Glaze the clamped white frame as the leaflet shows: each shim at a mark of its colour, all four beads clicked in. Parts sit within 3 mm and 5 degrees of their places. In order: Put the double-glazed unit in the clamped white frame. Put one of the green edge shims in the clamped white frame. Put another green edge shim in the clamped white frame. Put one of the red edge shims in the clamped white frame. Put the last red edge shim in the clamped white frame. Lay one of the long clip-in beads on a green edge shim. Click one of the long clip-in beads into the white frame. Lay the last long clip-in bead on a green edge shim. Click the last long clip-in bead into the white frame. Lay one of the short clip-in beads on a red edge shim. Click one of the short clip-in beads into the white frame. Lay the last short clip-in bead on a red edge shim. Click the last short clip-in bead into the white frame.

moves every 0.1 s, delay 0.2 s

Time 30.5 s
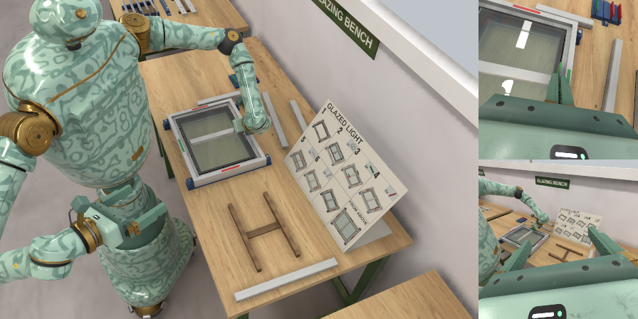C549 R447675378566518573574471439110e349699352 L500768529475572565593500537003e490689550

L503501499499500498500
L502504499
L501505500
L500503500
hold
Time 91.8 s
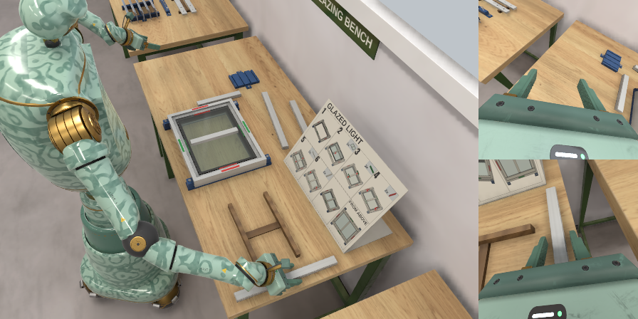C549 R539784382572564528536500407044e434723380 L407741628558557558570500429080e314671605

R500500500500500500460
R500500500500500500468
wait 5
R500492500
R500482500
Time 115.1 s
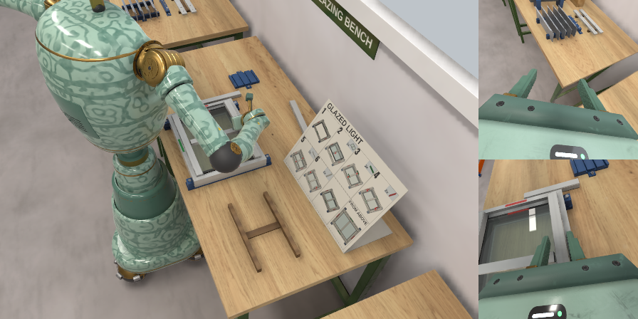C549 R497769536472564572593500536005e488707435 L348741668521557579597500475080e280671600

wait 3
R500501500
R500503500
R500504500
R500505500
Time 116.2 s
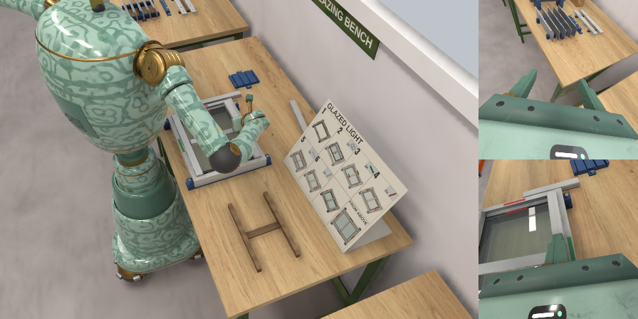C549 R497771537472563572593499536000e487708435 L347741668521557579597500475080e280671600

R500513498499500500500
R499515498
R500501499499500500500
hold
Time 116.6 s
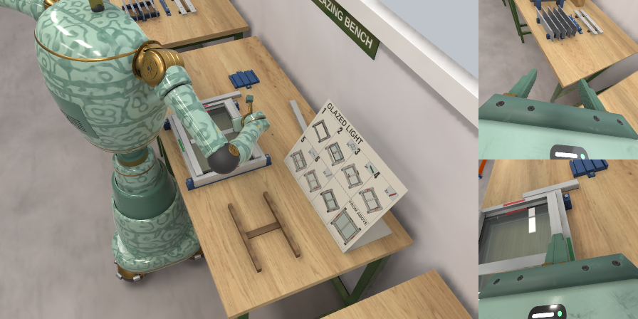C549 R498771537472562574593498536000e486710436 L347741667521557579597500475080e280671600

R501501501498500500500
hold
hold
hold
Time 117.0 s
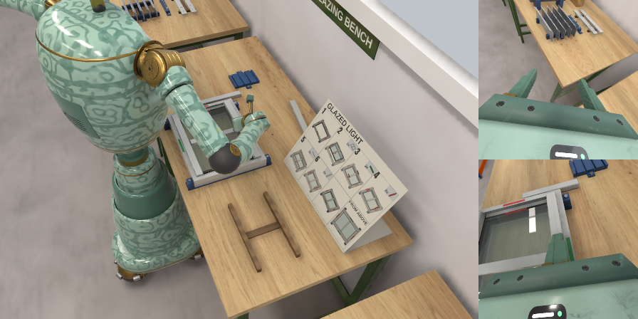C549 R498771537472563573593499536000e487709435 L348741668521557579597500475080e280671600

R500495498
R499490498499500500500
R499492499
R499497500
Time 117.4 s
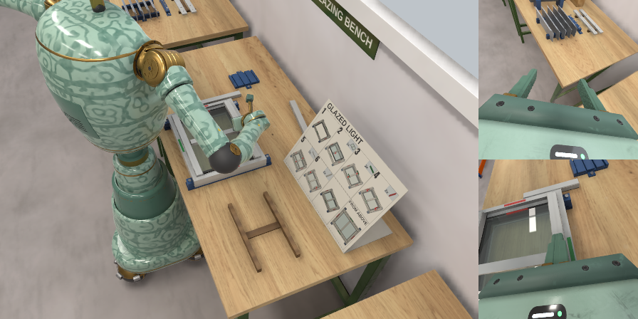C549 R498769536472563572593500536000e488707435 L348741668520557579597500475080e280671600

hold
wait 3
R500500499
hold
hold
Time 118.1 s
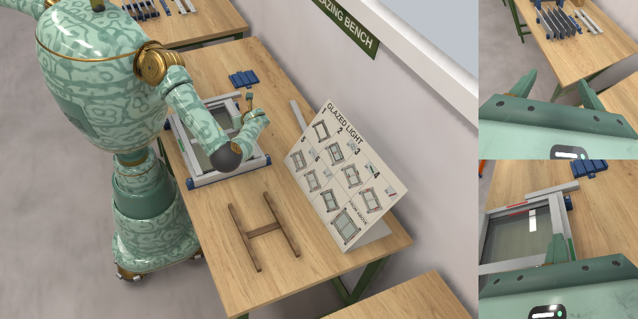C549 R497769536472563572593500536000e488706434 L348741668521557579597500475080e280671600

hold
R500490500
R503481502499500499500
R518483508496501498500
R535490516494502498540
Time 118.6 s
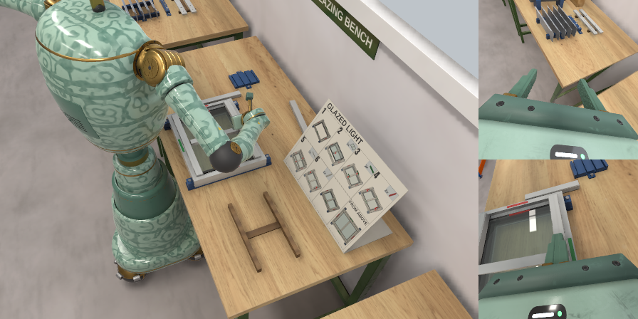C549 R498766536472564572593500536000e489704434 L348741668521557579597500475080e280671600

R545495521493503498540
R548498522492504497540
R548500521492504497521
R549500521492504496500
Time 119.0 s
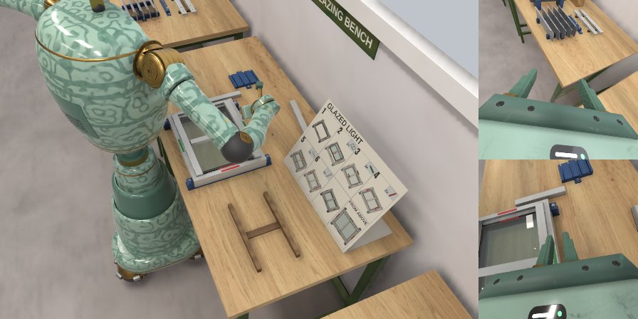C549 R512762543476571567594500533043e500703444 L348741668520557579597500475080e280671600

R548500522491504497500
R549500522491504497500
R549500522492504497500
R548500522492505496500
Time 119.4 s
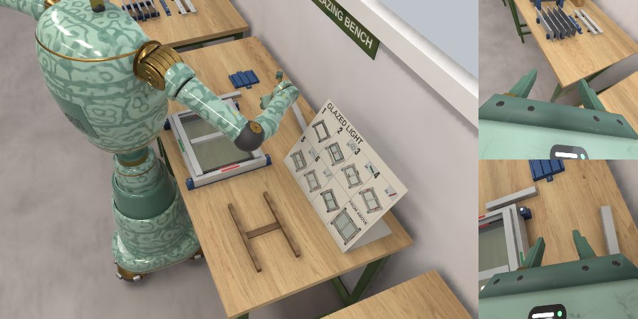C549 R533763552482579558596501528055e507707461 L348741667520557579597500475080e280671600

R547500522491505497500
R543502520492504497500
R529509514495502498500
R515515507497501498500
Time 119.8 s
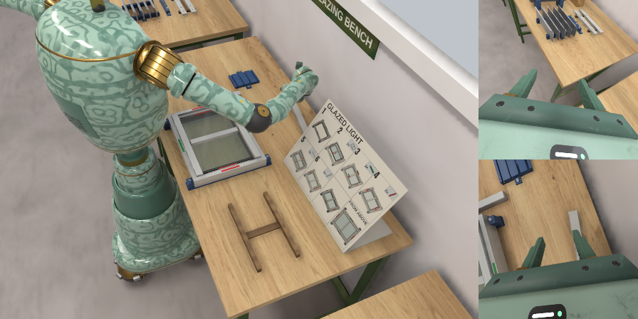C549 R553763561488586549597501523055e513706483 L348741668520557579597500475080e280671600

R505512502
hold
hold
hold
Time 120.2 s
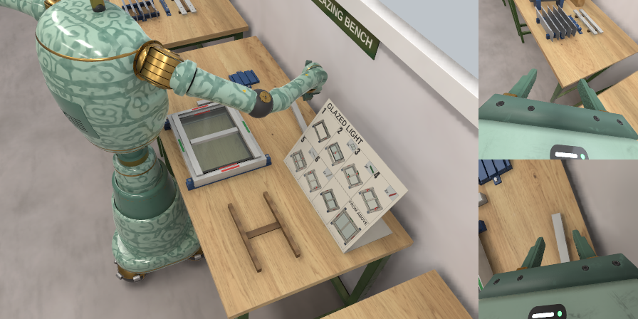C549 R559767564490589545598500521055e513707489 L348741668520557579597500475080e280671600

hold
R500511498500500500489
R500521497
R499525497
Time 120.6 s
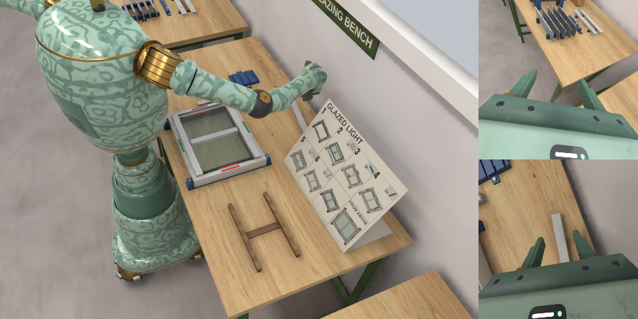C549 R559769563490589545598500521047e513707490 L348741668521557579597500475080e280671600

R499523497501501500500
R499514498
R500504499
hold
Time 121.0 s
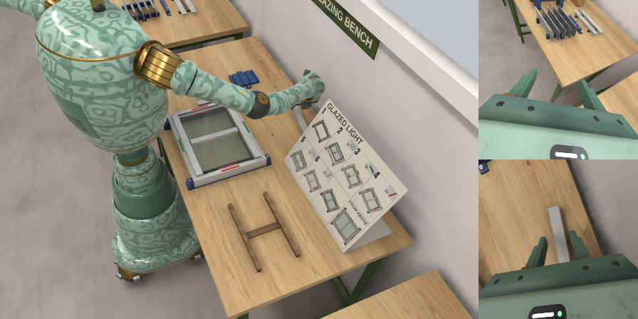C549 R559778562490588546598500521044e511710492 L348741668521557579597500475080e280671600

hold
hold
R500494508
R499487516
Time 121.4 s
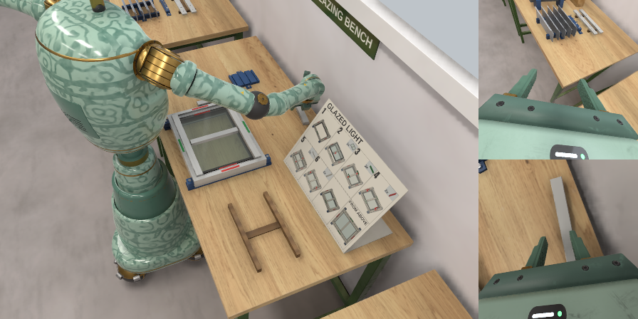C549 R559778562490588546598500521044e511710492 L348741668520557579597500475080e280671600

R498482524
R498479527
R499481525
R499485519
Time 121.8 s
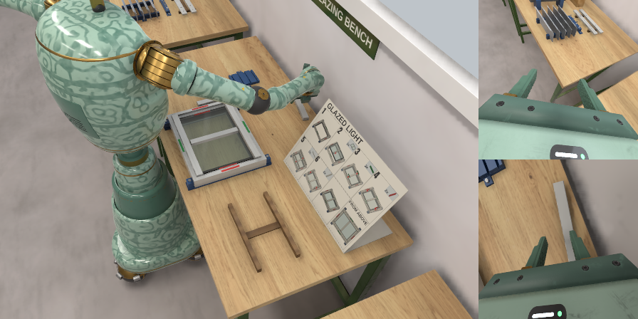C549 R559771571490588546598500521044e512708498 L348741668520557579597500475080e280671600

R499492510
R500496503500501500500
hold
hold
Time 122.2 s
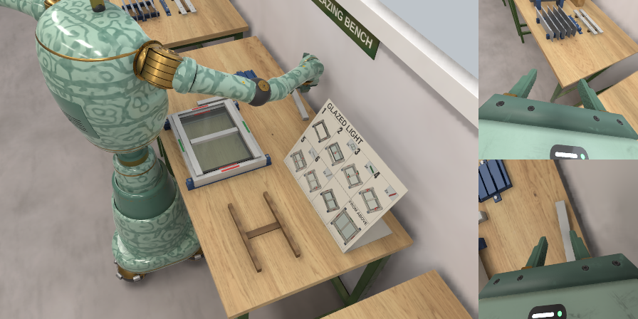C549 R559767577491588546598500520044e512706502 L348741668521557579597500475080e280671600

R500500500
hold
hold
hold
R500502500 L500502500e503496505
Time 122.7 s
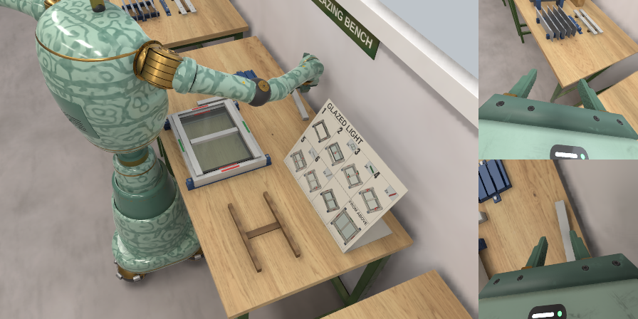C549 R559767577491588546598500520044e512706502 L348741668521557579597500475080e280671600

R499510500e504505499 L500509500e508491514
R499519500e507508497 L500518500e512494519
R500522500499500500500e508511497 L501522500e513500518
R500519500e508512496 L501519500e512503515
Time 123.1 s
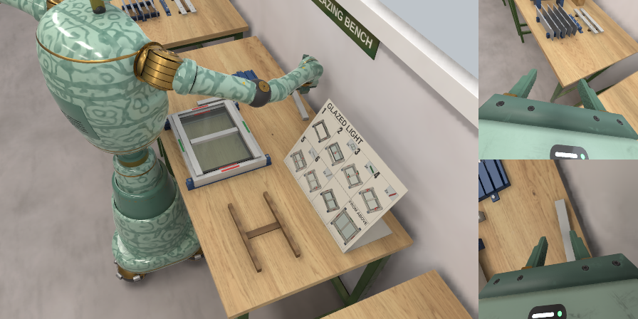C549 R558772577491588546598500520044e513707502 L347745668520557579597500475080e283668605

R500512499e508509494 L500513499e510500511
Re506502495 Le508495508
R500499499501500500500
hold
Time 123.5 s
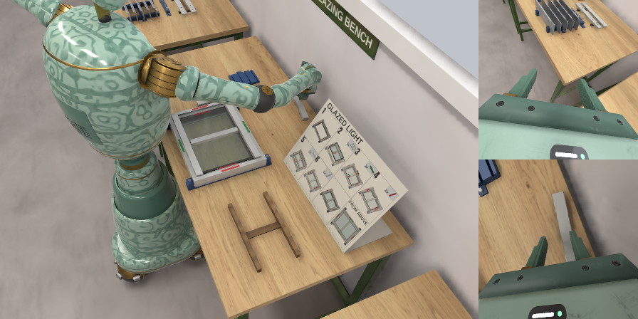C549 R559778577491589545598500520044e516711499 L348751668520557579597500475080e287668610

hold
hold
R500501503500499500524 L500500500
R499502507
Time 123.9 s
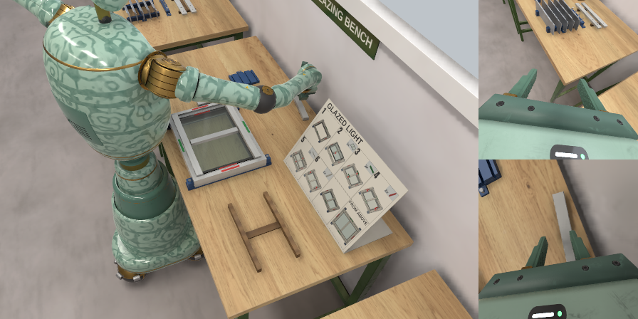C549 R559777577491588546598500520044e516711499 L348751668520557579597500475080e288668610

R498502509
R497502509
R498502508
R498502508
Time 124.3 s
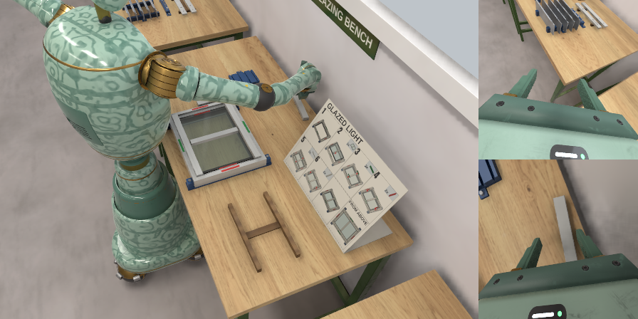C549 R558778580490588546598500521068e516711503 L348751668520557579597500475080e288668610

R499501505
R500501501
R500505500
R500510500
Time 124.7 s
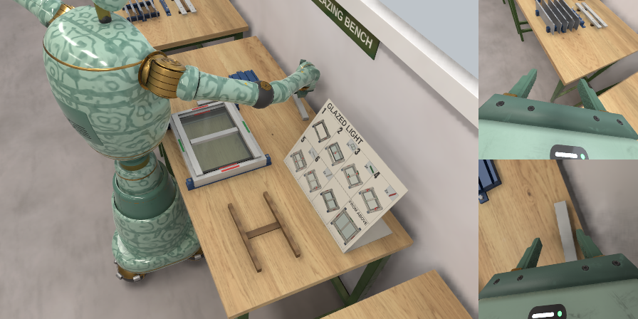C549 R558779582490588546598500521068e515711506 L348751668520557579597500475080e288668610

R500512500
R500511499
hold
R500501499
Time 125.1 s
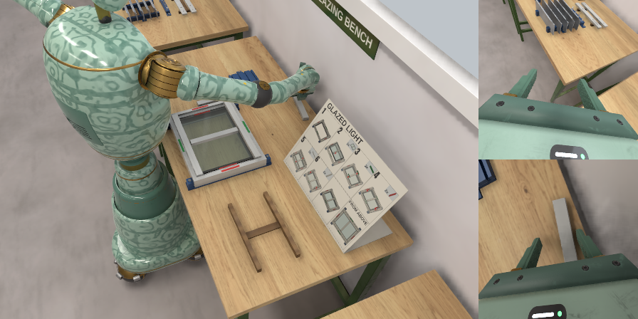C549 R558784582490588546598500521068e514713508 L348751668520557579597500475080e288668610

R500500500
R500500500500500500460
R500499500500500500460
R500499500500500500460
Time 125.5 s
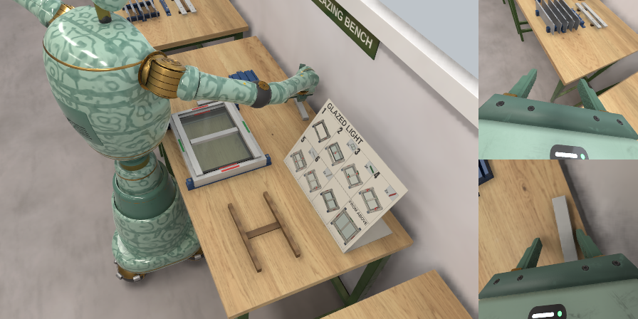C549 R558784582490588546598500521047e513713509 L348751668520557579597500475080e288668610

R500500500500500500472
hold
hold
R499493499
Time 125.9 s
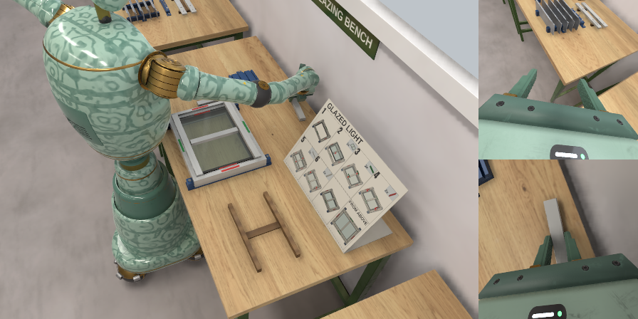C549 R558784582490588546598500521025e513713509 L348751668520557579597500475080e288668610

R497485499
R491476498
R484470497
R480467495
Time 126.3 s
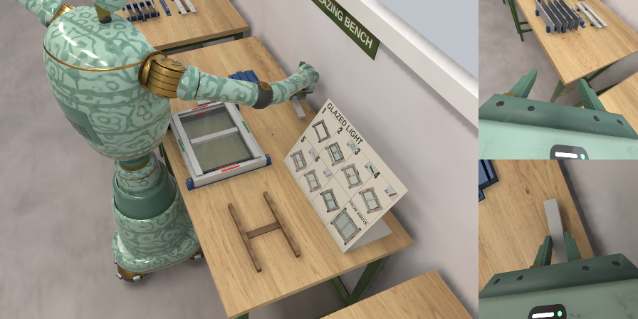C549 R556778582491588546598500520025e515711503 L348751668520557579597500475080e288668610

R479466495
R482471496
R486478498
R492488499
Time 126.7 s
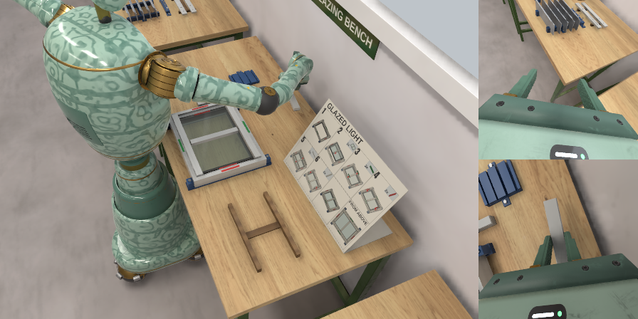C549 R548765580491588546598499520025e519706492 L348751668520557579597500475080e288668610

hold
hold
hold
B500501500
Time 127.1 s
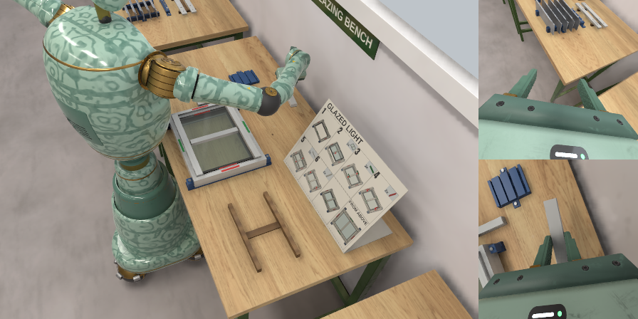C549 R546762580490588546598500521025e519705490 L348751668520557579597500475080e288668610

B499505500
B498510500
B496515500
B495520500
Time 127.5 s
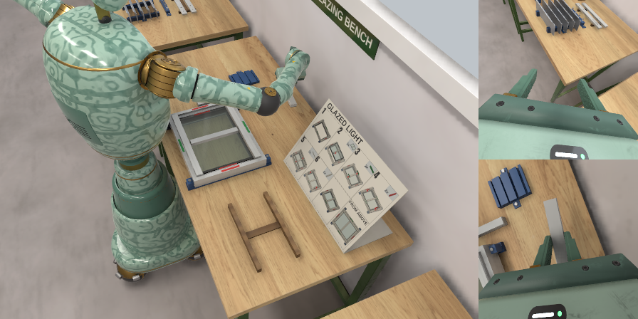C549 R545763581490588546598500521025e517705491 L346751668520557579597500475080e286668611

B494525500
B493530501
B492535501
B491538500
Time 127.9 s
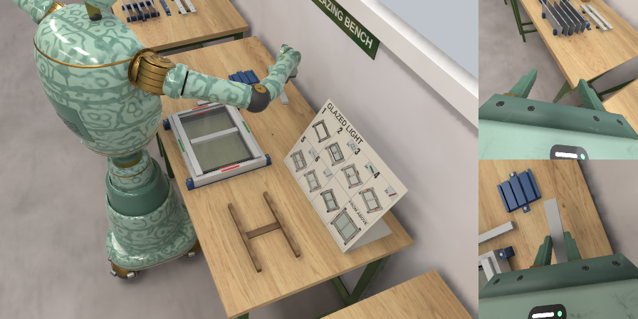C549 R535763586490588546598500521025e508705496 L336751673520557579597500475080e276668616

B490542500
B489545500
B489547500
B488549501
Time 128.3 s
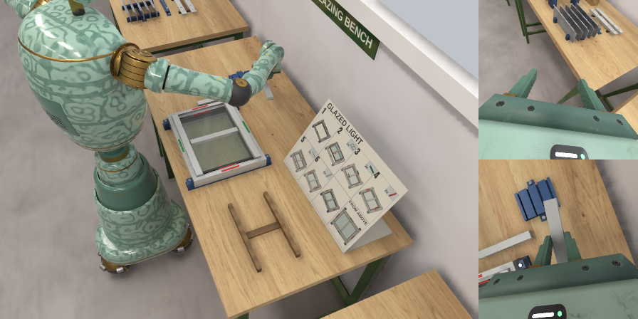C549 R519762594490588546598500521025e492705504 L320751681520557579597500475080e260668623

B488550501
B488551501
B488552500
B488551500
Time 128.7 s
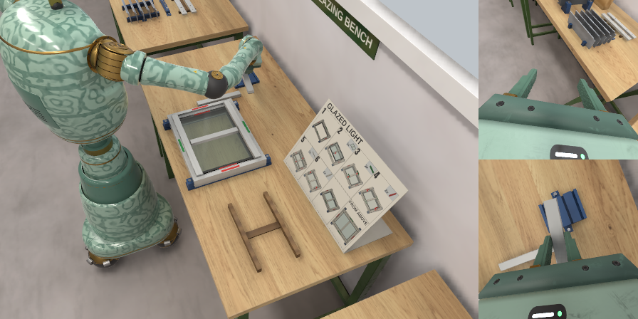C549 R499762604490588546598500521025e472705514 L300751690520557580597500475080e240668633

B488551500
B488548501
B489547501
B489545500
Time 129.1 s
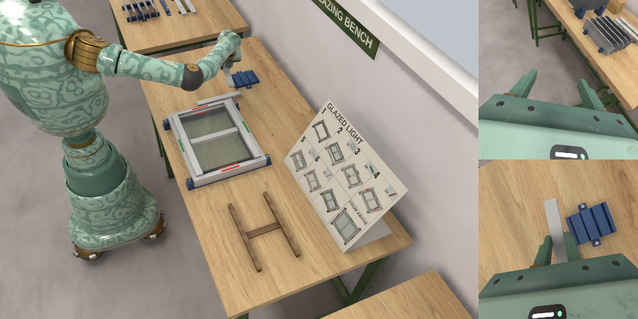C549 R479762613490588546598500521025e452705523 L280751700520557579597500476080e220668642

B490540500
B491538500
B492534501
B493530501
